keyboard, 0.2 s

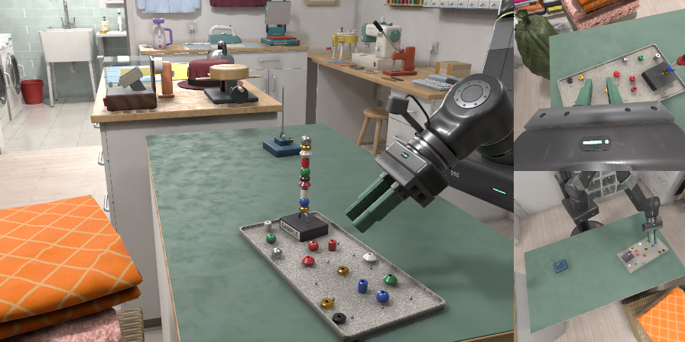R 146 299 639, -72 69 -9, -13 0 99, 26. Base. Camera 407, 0 34 94, 100 0 0

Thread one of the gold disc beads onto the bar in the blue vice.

> a9 f10 s12
